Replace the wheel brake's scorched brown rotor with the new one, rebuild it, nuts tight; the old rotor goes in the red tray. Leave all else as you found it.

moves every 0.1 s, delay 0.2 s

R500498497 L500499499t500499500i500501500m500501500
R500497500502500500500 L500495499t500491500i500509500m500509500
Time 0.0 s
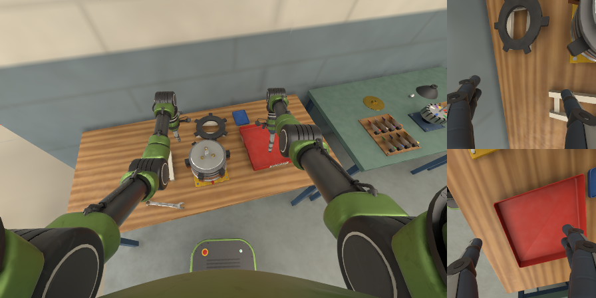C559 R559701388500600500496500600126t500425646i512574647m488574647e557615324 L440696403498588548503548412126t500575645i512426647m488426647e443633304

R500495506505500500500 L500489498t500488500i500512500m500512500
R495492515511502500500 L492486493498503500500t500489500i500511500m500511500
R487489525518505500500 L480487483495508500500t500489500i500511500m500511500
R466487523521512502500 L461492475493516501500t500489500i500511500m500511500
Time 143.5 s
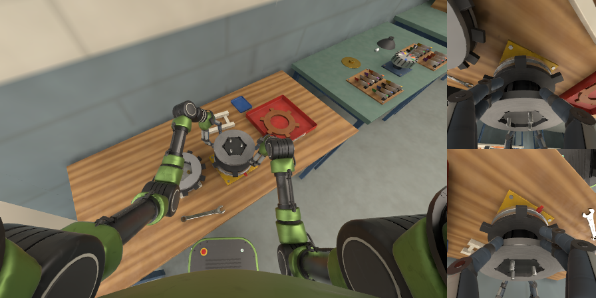C559 R537687354467594513466502406059t500462645i512537646m488538647e556658246 L491689378534592480557497582059t500539646i512463646m488462646e451645289

Rm500492499
R491497503t500497500i500502500m500494499 L509500494t500501500i500498500m500508499
R491502503 L509505494m500507499
R491509503 L509511494t500502500i500498500
R492519503t500497500 L509521493
R492527502t500497500m500496500 L509530493m500506500
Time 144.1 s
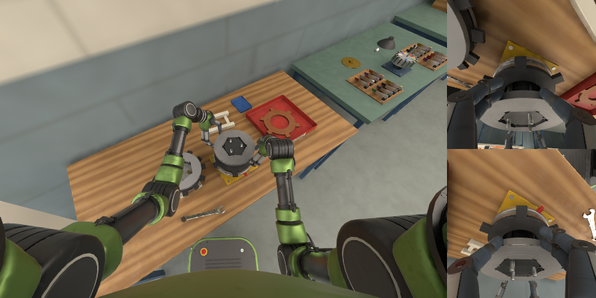C559 R537688354468594513466502406060t500461646i512538646m488537647e556658246 L491689378533592480557497582060t500539645i512462646m488463646e451645289

R492531503 L509534493t500502500
R492530503t500496500m500497500 L509534493m500505500
R492523503 L509526493
R492515503 L508519494t500503501m500504500
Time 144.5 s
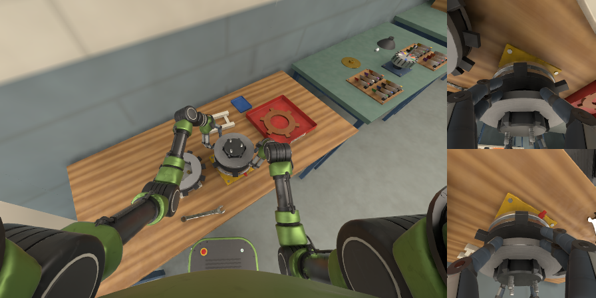C559 R537698354468594513467502406060t500461645i512539646m488537647e556658244 L491700378534592480557497582060t500539645i512461646m488463646e451645289

R497508500m500498499 L504510496
R502504498 L499504499
R508500495 L493502502m500503500
R513497494m500499500 L489500505
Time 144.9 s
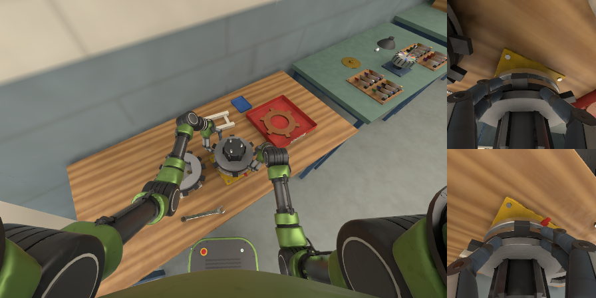C559 R537703354467593514467502406063t500458645i512539646m488537646e556658243 L491704379535592480558496582060t500539645i512461646m488463647e451644290

R512491494t500501500m500501501 L490496505m500499500
R508483496t500502500m500503501 L493489504t500499500m500497500
R503470497 L497482501m500496500
R500457498t500502500m500502500 L497476499
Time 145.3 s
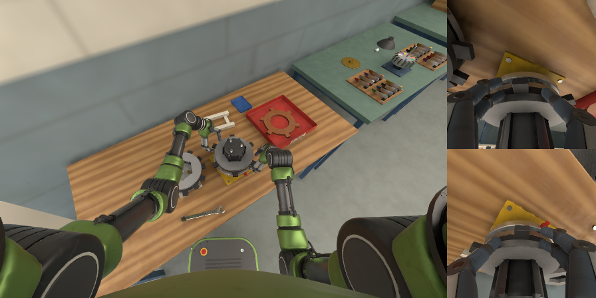C559 R540702353465593514468502405063t500458646i512539646m488537646e556658242 L488704380535591478559497581062t500542646i512461646m488465647e450643292

R497441497500500499500 L490476496501502501500
R490431495499500498500 L480479494502504503500
R468439486498502496500 L464488492503508506500
R444455477496504494500 L452496489504510508500
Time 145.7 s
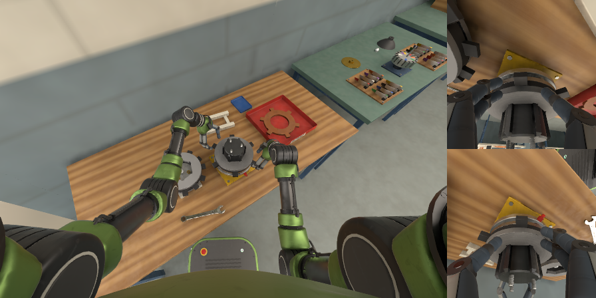C559 R540688352466593515468503405062t500460646i512539646m488539647e556658244 L486697380534592479559497580063t500541646i512461646m488461646e449644291

R425479469495505492500 L442502487505513509500
R416496466494506490500 L437504485506513509500
R413508465494506490500 L435504485507514509500
R412513465493506490500 L434505484507514509500
